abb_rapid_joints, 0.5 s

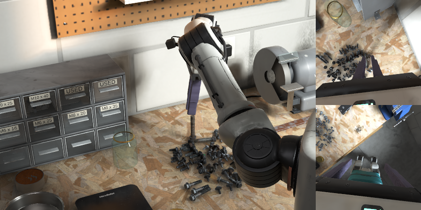R joints 132 12 -86 96 -47 97 -93, 305 7 1206, 0 0 -100, 0 -100 0, 128. L joints -58 142 18 47 -44 78 -76, 538 543 1011, -6 12 -99, 89 45 0, 21. Torso joints 382. Camera -770 90 1750, 81 35 -46, 38 -93 -4
T_ROB_R: MoveAbsJ [132.2,12.5,-86.3,95.6,-47.4,97.2,-92.6], vmax, fine, tool0;
T_ROB_R: g_MoveTo 128.0;
T_ROB_L: MoveAbsJ [-58.0,142.3,17.7,47.0,-43.6,78.4,-76.0], vmax, fine, tool0;
T_ROB_L: g_MoveTo 21.1;
Set_torso [381.7];

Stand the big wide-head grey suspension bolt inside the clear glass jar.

T_ROB_L: MoveAbsJ [-59.3,142.2,17.8,47.3,-43.5,77.0,-75.7], vmax, fine, tool0;
